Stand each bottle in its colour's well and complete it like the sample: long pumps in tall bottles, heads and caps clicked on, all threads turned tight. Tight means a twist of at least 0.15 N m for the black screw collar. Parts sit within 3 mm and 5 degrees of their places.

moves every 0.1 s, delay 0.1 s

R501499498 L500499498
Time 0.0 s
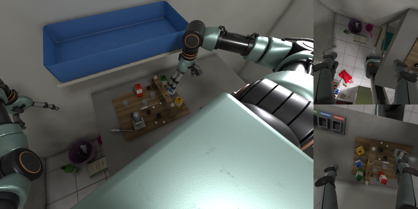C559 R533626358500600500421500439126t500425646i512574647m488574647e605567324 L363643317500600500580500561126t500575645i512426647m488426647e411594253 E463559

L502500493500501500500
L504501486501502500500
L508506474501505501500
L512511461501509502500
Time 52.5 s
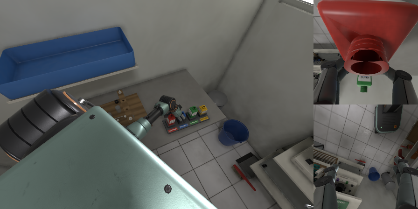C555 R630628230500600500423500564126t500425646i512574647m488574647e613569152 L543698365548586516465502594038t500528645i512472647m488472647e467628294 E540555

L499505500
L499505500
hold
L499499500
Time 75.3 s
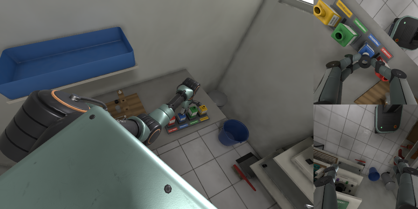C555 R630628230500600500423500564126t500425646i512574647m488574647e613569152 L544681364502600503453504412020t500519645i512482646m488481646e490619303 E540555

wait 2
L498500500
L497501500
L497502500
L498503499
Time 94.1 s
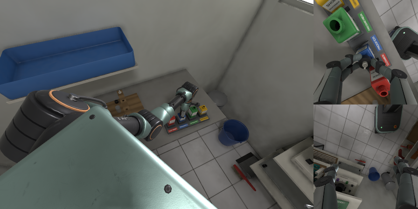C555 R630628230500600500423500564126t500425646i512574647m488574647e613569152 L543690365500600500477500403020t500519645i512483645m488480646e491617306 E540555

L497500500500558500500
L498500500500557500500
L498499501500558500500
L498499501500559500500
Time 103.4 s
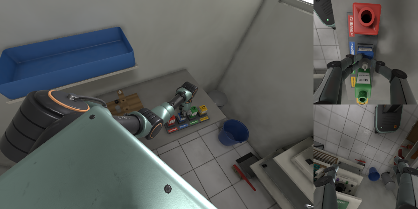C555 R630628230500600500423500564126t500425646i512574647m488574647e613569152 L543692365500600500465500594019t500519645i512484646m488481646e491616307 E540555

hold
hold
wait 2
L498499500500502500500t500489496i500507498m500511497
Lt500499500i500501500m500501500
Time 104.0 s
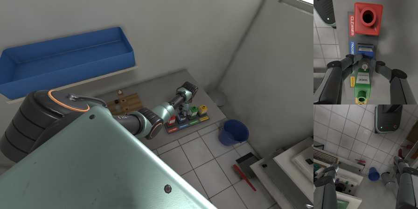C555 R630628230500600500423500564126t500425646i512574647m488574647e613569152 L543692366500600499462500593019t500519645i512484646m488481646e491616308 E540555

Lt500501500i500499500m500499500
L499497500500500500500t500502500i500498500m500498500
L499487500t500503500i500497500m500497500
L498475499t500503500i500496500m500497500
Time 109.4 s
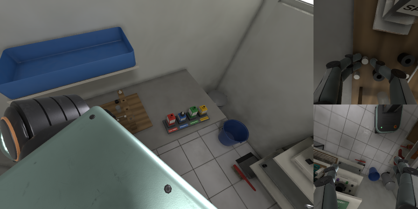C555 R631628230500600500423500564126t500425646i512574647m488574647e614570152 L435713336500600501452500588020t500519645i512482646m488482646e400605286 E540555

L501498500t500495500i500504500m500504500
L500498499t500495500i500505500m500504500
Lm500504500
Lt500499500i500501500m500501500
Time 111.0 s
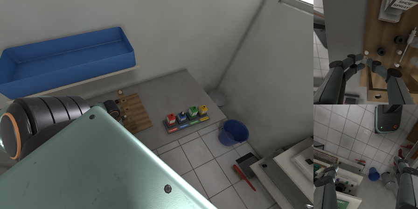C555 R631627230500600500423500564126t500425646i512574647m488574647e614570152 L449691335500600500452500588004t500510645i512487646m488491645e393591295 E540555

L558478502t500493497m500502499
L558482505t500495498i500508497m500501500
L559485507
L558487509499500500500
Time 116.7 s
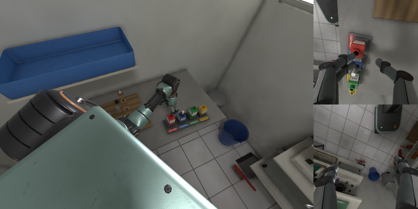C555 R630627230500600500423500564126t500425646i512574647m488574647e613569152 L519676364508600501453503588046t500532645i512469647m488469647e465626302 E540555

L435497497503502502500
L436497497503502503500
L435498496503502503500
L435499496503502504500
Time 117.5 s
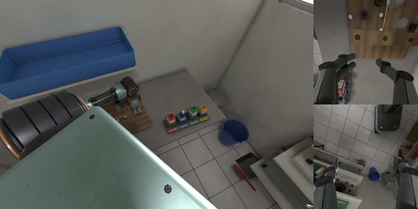C555 R631627230500600500423500564126t500425646i512574647m488574647e614570152 L465675362498599510458490590046t500532645i512469647m488469647e407604304 E540555

L439516505506495502500
L450524511508491495500
L460529518509489488500
L467530524509487481500
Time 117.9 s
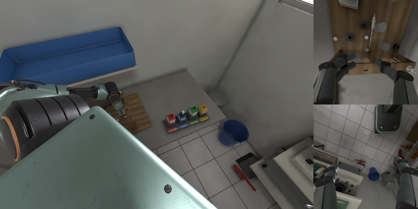C555 R631627230500600500423500564126t500425646i512574647m488574647e614570152 L441682364496598518452482586046t500532645i512469647m488469647e393580311 E540555

L472527527508486478500
L478521526507486479500
L484515523506487482500
L490510517504490485500
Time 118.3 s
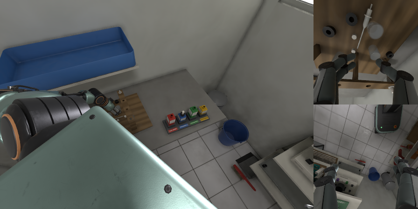C555 R631627230500600500423500564126t500425646i512574647m488574647e614570152 L429693375518594530432490572046t500532645i512469647m488469647e393584305 E540555

L493508513503492488500
L497507509503494491500
L500507506502496494500
L500505503501498497500
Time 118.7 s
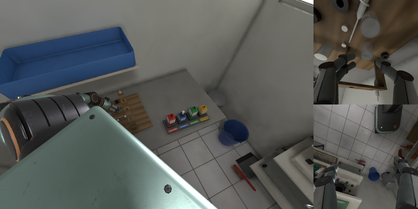C555 R631627230500600500423500564126t500425646i512574647m488574647e614570152 L426697382530588537422500563046t500532645i512469647m488469647e396592303 E540555

hold
L500499499
hold
L500500499
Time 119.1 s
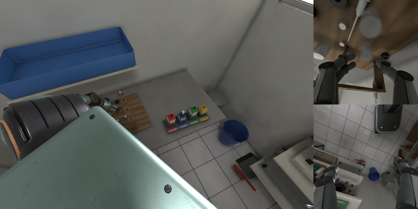C555 R631627230500600500423500564126t500425646i512574647m488574647e614570152 L426699383532587538421502562046t500532645i512469647m488469647e398595302 E540555

L500507501
L500514503500499500500
L502516505
L504513505
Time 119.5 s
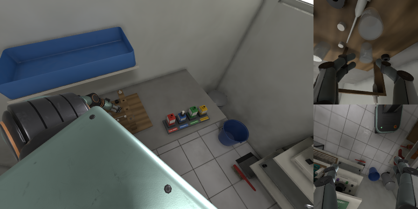C555 R631627230500600500423500564126t500425646i512574647m488574647e614570152 L426702384532587539421502561046t500532645i512469647m488469647e400598302 E540555

L503508503
hold
hold
hold
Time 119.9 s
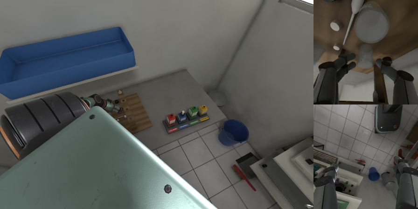C555 R631627229500600500423500564126t500425646i512574647m488574647e614570152 L427706385532587539421502561046t500532645i512469647m488469647e405603302 E540555

hold
Lt500496500i500504500m500504500
Lt500488500i500512500m500512500
Lt500488500i500512500m500512500
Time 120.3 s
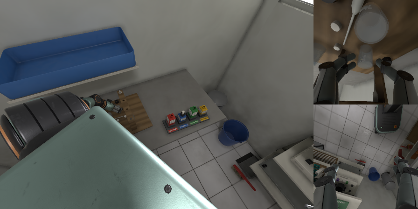C555 R631627230500600500423500564126t500425646i512574647m488574647e614570152 L427706385532587539421502561045t500532645i512469647m488470647e405603302 E540555

L500499499t500498500i500501500m500501500
Lt500495498i500503499m500504499
Lt500487495i500509497m500510497
Lt500481493i500515495m500515495
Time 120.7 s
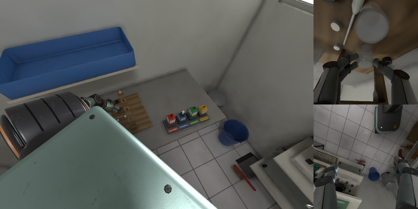C555 R631627230500600500423500564126t500425646i512574647m488574647e614570152 L427706385532587539421502561032t500525646i512475647m488476647e404603302 E540555

hold
L500498499t500481493i500515495m500516495
L499492497499501501500
L499485493497503502500
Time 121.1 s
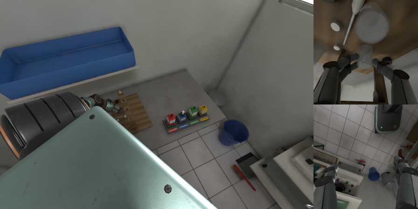C555 R631627230500600500423500564126t500425646i512574647m488574647e614570152 L428706385532587539421502561029t500523645i512477646m488477646e404603302 E540555

L502482480490506503500
L507483465483509504500
L515485454479512505500
L522486448477512505500
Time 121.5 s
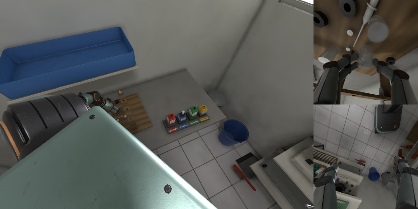C555 R631627229500600500423500564126t500425646i512574647m488574647e614570152 L429700377530592525425507566029t500523645i512477646m488477646e398594304 E540555

L526484446476512504500
L528481447476512503500
L530476450478512502500
L532472454480511500500
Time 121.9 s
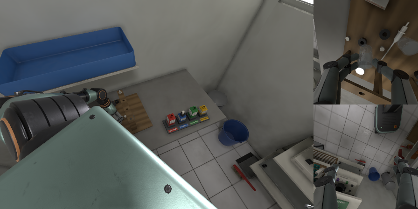C555 R631627230500600500423500564126t500425646i512574647m488574647e614570152 L439694355526596489436525573029t500523645i512477646m488477646e395588306 E540555

L536469460483511497500
L542469467486511493500
L549471479491511489500
L553476491497511485500
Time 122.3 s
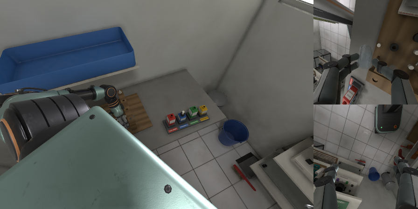C555 R631627230500600500423500564126t500425646i512574647m488574647e614570152 L454682338525589463449545574029t500523645i512477646m488477646e396588307 E540555

L557480503501512482500
L558484512504512481500
L559488519507512482500
L558490520509511484500
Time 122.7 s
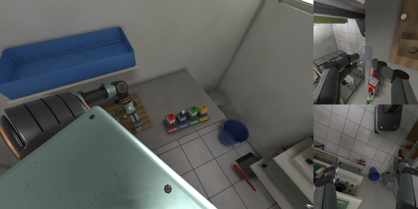C555 R631627230500600500423500564126t500425646i512574647m488574647e614570152 L477673338538582457474554580029t500523645i512477646m488477646e405602306 E540555

L556491521511510486500
L556491522512510488500
L557491523513509491500
L556492522514508493500
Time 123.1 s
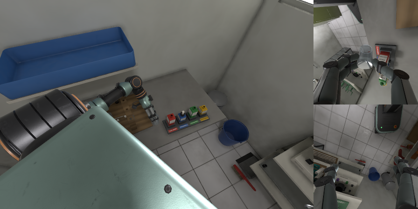C555 R630627230500600500423500564126t500425646i512574647m488574647e614570152 L502669348548579462498544590029t500523645i512477646m488477646e425616307 E540555

L556493522516508495500
L556496522517508497500
L555500522518507500500
L550506519518507502500
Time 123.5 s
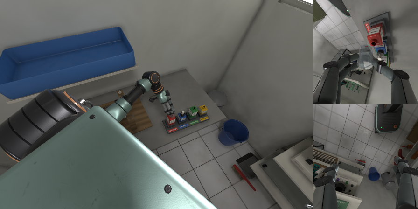C555 R630627229500600500423500564126t500425646i512574647m488574647e613569152 L526667358550582474513523596029t500523645i512477646m488477646e449622309 E540555

L538512514516506503500
L523518509512504504500
L509521504
L501520501
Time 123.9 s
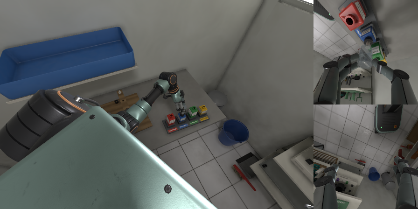C555 R630628230500600500423500564126t500425646i512574647m488574647e613569152 L542672365545588488521503598029t500523645i512477646m488477646e468623308 E540555

L498513500
L498505499
L499500500501500500500
hold
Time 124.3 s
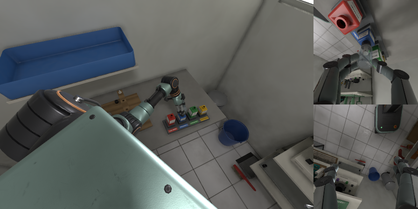C555 R630627229500600500423500564126t500425646i512574647m488574647e613569152 L543678365544589489521502598029t500523645i512477646m488477646e470623307 E540555

L499499499
hold
L498501500
L497502501499500499500
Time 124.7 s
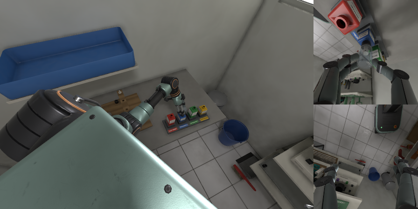C555 R630628230500600500423500564126t500425646i512574647m488574647e613569152 L543678365544589490521501598029t500523645i512477646m488477646e470623307 E540555

L497503500
L498504500
L499505499
L500505500
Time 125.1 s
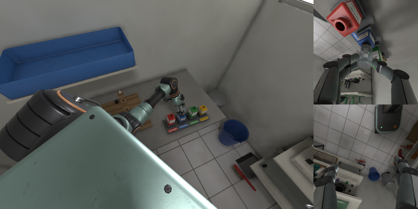C555 R630628230500600500423500564126t500425646i512574647m488574647e613569152 L543679365545589489521502598029t500523645i512477646m488477646e470623307 E540555

L499505499
L499505500
L498505499
L499503500
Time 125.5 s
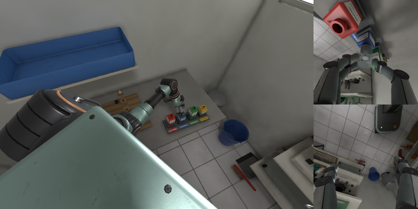C555 R630628230500600500423500564126t500425646i512574647m488574647e613569152 L543682365545589489521502598029t500523645i512477646m488477646e470623307 E540555

hold
hold
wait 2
L498500499
L498502500
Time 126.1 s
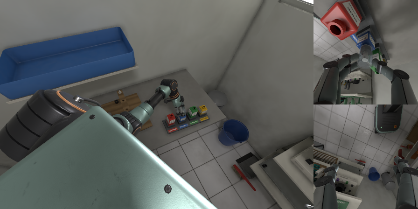C555 R630628230500600500423500564126t500425646i512574647m488574647e613569152 L543683365545589489521502598029t500523645i512477646m488477646e470623308 E540555

L498504500
L499504500
L499505499
L499506499
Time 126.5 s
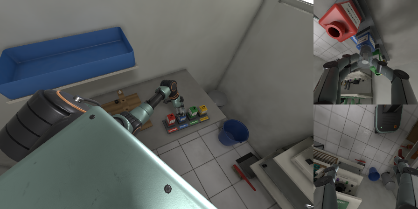C555 R630628230500600500423500564126t500425646i512574647m488574647e613569152 L543685365545589489521502598029t500523645i512477646m488477646e471623308 E540555

L498507499
hold
L498505500
L498503500
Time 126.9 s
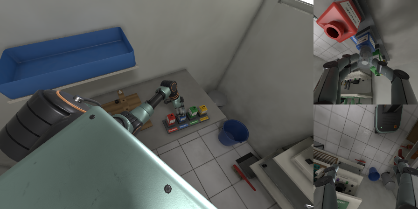C555 R630628230500600500423500564126t500425646i512574647m488574647e614570152 L543685366545588489521501598029t500523645i512477646m488477646e471623309 E540555

L498500500
L498499499
hold
hold
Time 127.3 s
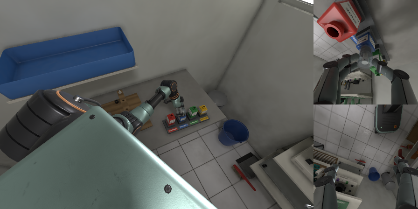C555 R630628230500600500423500564126t500425646i512574647m488574647e613570152 L543685365545589489521502598029t500523645i512477646m488477646e471623308 E540555

hold
Lt500490497i500508498m500509497
L499500500500501499500t500499500i500501500m500501500
Lt500501500i500499500m500499500
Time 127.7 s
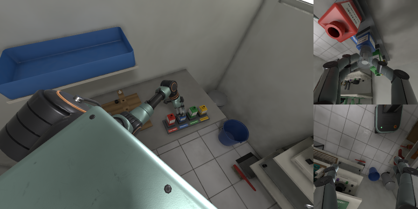C555 R630628230500600500423500564126t500425646i512574647m488574647e613569152 L543685365545589489521502598029t500524645i512477646m488477646e471623308 E540555

L497498500500499500500t500502500i500497500m500497500
L493488501t500503500i500496500m500496500
L487479503499497500500t500505500i500495500m500495500
L481478505497484497500
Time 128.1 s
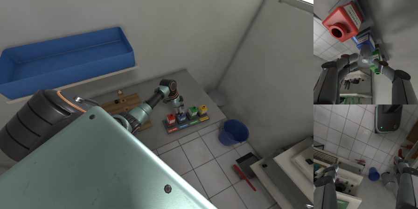C555 R630628229500600500423500564126t500425646i512574647m488574647e613569152 L541682365545589489520502598036t500527645i512473646m488473647e469623307 E540555

L475484506493468494500t500503500
L469489508491456491500
L466492511490450489500
L465495513490449487500
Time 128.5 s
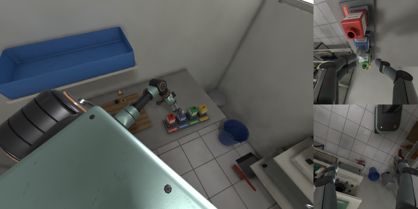C555 R630628230500600500423500564126t500425646i512574647m488574647e613569152 L531676369554584505473511596043t500530645i512470646m488470647e454625303 E540555

L466497514491451486500
L467498513492454486500
L467498513492456485500
L467498512492459485500
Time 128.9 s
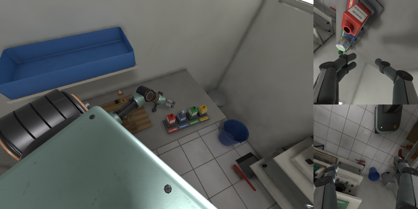C555 R630627230500600500423500564126t500425646i512574647m488574647e614569152 L518675376556575535423532555043t500531645i512470646m488470647e435625296 E540555

L468499511493462485500
L468500511493463484500
L468500511494463483500
L469499510495465483500
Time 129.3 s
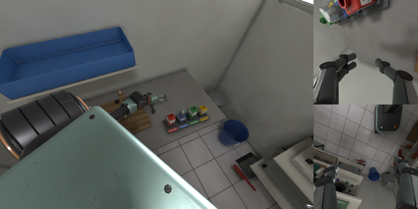C555 R630627230500600500423500564126t500425646i512574647m488574647e614570152 L504674381547568556416554505043t500531645i512470646m488470647e425622291 E540555

L469499510495465482500
L468499510495465481500
L468500509496467481500
L467500509497466480500
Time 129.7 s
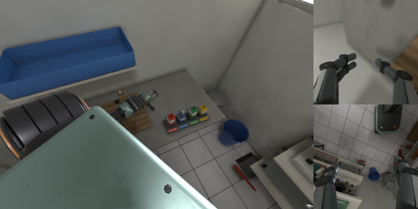C555 R630628230500600500423500564126t500425646i512574647m488574647e614570152 L493674385534563569436570468043t500531645i512470646m488470647e420620287 E540555

L466501509499465479500
L466500510500464478500
L464500510500463477500
L462500510501462476500
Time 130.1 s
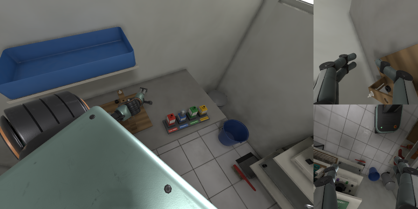C555 R630627230500600500423500564126t500425646i512574647m488574647e614570152 L477674390512557581488582444043t500531645i512470646m488470647e418620286 E540555

L466500508503466478500
L481500504502480488500
hold
hold
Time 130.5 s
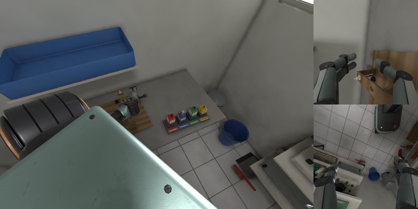C555 R630627230500600500423500564126t500425646i512574647m488574647e614570152 L465675393494555584529581449043t500531645i512470646m488470647e419620286 E540555

L483499504503482488500
L466500508506464476500
L459501510509456471500
L459502510510456471500
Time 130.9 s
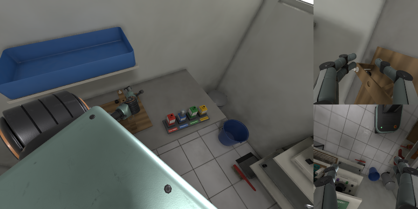C555 R630628230500600500423500564126t500425646i512574647m488574647e613570152 L456675395479553582559574468043t500531645i512470646m488470647e420620288 E540555

L463503510510458472500
L468504510510461475500
L476505509508470481500
L485504507506482488500
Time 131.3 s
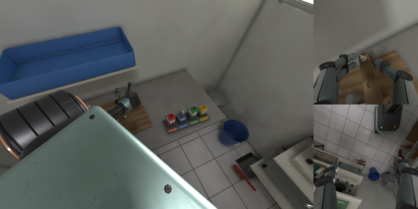C555 R630627230500600500423500564126t500425646i512574647m488574647e614570152 L442676399454555570586546520043t500531645i512470646m488470647e424621295 E540555

L492502504503491494500
hold
hold
hold
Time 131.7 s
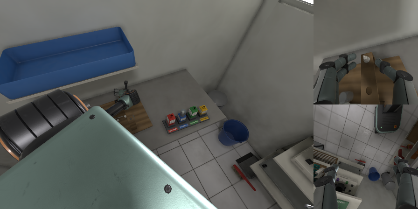C555 R630627230500600500423500564126t500425646i512574647m488574647e614569152 L439677401450556566587538532043t500531645i512470646m488470647e426620298 E540555

L500500499t500492500i500508500m500508500
Lt500488500i500512500m500512500
Lt500489500i500512500m500512500
Lt500497499i500502499m500503499
Lt500498500i500502500m500503500
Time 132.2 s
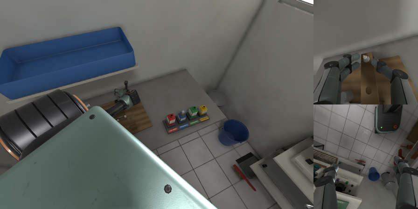C555 R630628230500600500423500564126t500425646i512574647m488574647e614570152 L439678401451556567587538532023t500520645i512480647m488480647e426620298 E540555

Lt500498500i500501500m500502500
Lt500495499i500505499m500505499
Lt500500501i500500501m500501500
Lt500497499i500502499m500503499
Lt500501501i500500501m500499501
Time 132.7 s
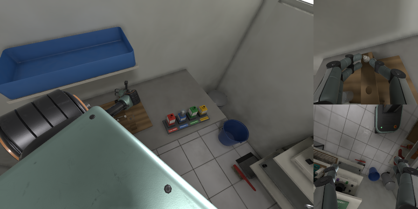C555 R630627230500600500423500564126t500425646i512574647m488574647e614570152 L439678401451556567587538532017t500517645i512483646m488484646e426620298 E540555

L497501501
L495504505
L493507508500500501500
L492508509
L492508509
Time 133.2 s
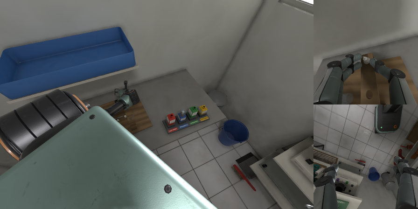C555 R630627230500600500423500564126t500425646i512574647m488574647e614570152 L438679402450556567587539532017t500518646i512483647m488483647e427620300 E540555

L493506508
L495504505
hold
L498500499
